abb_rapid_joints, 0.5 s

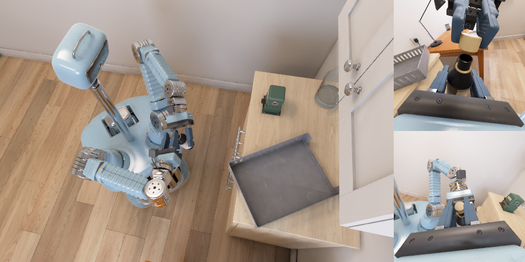R joints -40 33 -4 58 65 107 71, 318 142 1019, -74 62 -24, 50 76 42, 24. L joints 5 -47 13 131 29 32 112, 340 173 935, 87 -39 -31, -49 -77 -41, 49. Torso joints 242. Camera 712 43 1895, -37 19 -91, 54 84 -4
T_ROB_R: MoveAbsJ [-40.1,32.9,-4.5,58.5,64.8,106.8,71.2], vmax, fine, tool0;
T_ROB_R: g_MoveTo 23.6;
T_ROB_L: MoveAbsJ [4.5,-46.9,12.7,131.1,29.1,32.2,112.1], vmax, fine, tool0;
T_ROB_L: g_MoveTo 49.2;
Set_torso [241.6];

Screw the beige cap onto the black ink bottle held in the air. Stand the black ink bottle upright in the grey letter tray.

T_ROB_R: MoveAbsJ [-40.2,32.8,-4.5,59.0,64.7,106.6,70.8], vmax, fine, tool0;
T_ROB_R: g_MoveTo 17.2;
T_ROB_L: MoveAbsJ [4.5,-46.9,12.6,131.1,29.1,32.2,112.0], vmax, fine, tool0;
T_ROB_L: g_MoveTo 43.1;
